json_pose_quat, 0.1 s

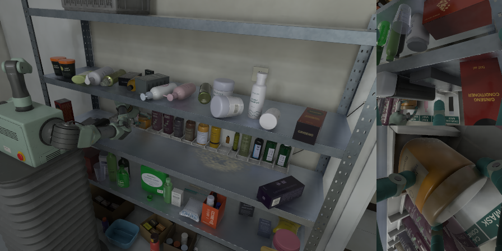R 758 -56 1049, 69 -17 -71, 68 -17 71, 88, tips 0 -38 143, 52 26 149, -53 26 148. L 326 395 1026, 46 -25 -85, 2 96 -27, 142, tips 0 82 147, 71 -41 147, -71 -41 147. Base. Camera -483 -1029 1766, 81 39 -44, 45 -89 5
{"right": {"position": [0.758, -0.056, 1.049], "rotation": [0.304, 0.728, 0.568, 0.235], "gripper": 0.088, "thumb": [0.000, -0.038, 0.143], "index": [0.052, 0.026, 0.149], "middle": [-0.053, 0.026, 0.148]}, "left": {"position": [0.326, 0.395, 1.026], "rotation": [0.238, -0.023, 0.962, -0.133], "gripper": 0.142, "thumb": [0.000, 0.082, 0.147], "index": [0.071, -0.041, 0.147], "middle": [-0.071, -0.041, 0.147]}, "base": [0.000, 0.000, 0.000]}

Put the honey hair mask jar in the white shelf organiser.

{"right": {"position": [0.758, -0.055, 1.050], "rotation": [0.305, 0.727, 0.567, 0.237], "gripper": 0.069, "thumb": [0.000, -0.044, 0.143], "index": [0.046, 0.026, 0.149], "middle": [-0.047, 0.027, 0.148]}}
